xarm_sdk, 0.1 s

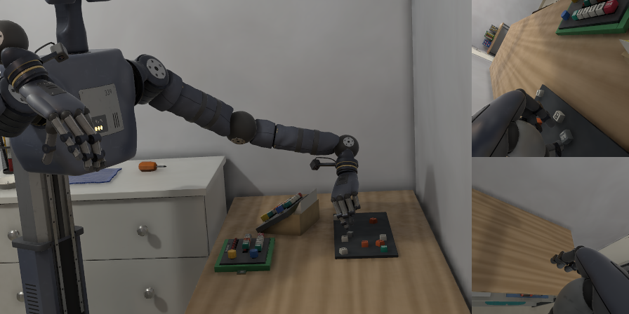R 436 -428 442, 0 0 -100, 100 0 0, 96, tips 15 -12 123, 21 106 124, 4 106 125, -13 107 122, -28 104 102. L 494 536 50, 25 1 -97, -8 100 -1, 12, tips 15 -28 125, 15 -65 126, 7 -43 75, -10 -40 66, -21 -39 60. Base. Camera 1296 -1282 675, -53 83 -21, 85 52 -7
right.set_servo_cartesian([436.2, -427.6, 441.9, 180.0, 0.0, 90.0])
right.set_gripper_position(850)
right.move_thumb(14.9, -12.0, 123.1)
right.move_index(21.1, 105.6, 124.2)
right.move_middle(3.9, 106.3, 125.3)
right.move_ring(-12.6, 106.7, 121.6)
right.move_little(-28.2, 104.4, 102.2)
left.set_servo_cartesian([493.9, 536.2, 49.6, -179.5, 14.5, -175.4])
left.set_gripper_position(102)
left.move_thumb(14.7, -27.9, 124.5)
left.move_index(15.2, -65.5, 125.5)
left.move_middle(6.6, -43.3, 74.7)
left.move_ring(-10.5, -40.0, 65.9)
left.move_little(-21.3, -39.0, 59.6)
base.move(0.0, 0.0, 0.0)

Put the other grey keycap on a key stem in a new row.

right.set_servo_cartesian([435.8, -427.5, 441.8, 180.0, 0.0, 90.0])
left.set_servo_cartesian([494.9, 538.4, 45.3, -180.1, 14.8, -175.3])
left.set_gripper_position(100)
left.move_thumb(14.7, -28.0, 124.5)
left.move_index(15.1, -65.4, 124.8)
left.move_middle(6.6, -43.3, 74.8)
left.move_ring(-10.6, -40.0, 66.0)
left.move_little(-20.8, -39.0, 59.5)
